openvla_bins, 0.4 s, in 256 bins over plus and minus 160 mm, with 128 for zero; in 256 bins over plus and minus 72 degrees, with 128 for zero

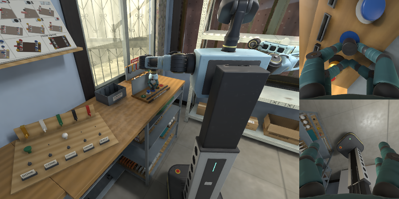R 700 -187 1095, 0 86 52, 71 37 -60, 112, tips 19 -66 131, 19 66 131, -19 66 131, -19 -66 131. L 35 -123 1390, -1 86 52, -99 -8 13, 21, tips 19 19 131, 19 -18 131, -19 -6 126, -19 5 126. Base. Camera 676, 0 -86 -52

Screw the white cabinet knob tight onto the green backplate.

128 128 128 128 128 128 255 128 128 128 128 128 128 128 128 128 128 128 128 137 133 121 128 205 175 14 128 128 128 128 128 128 128 128 128 128 128 128 128 128 128
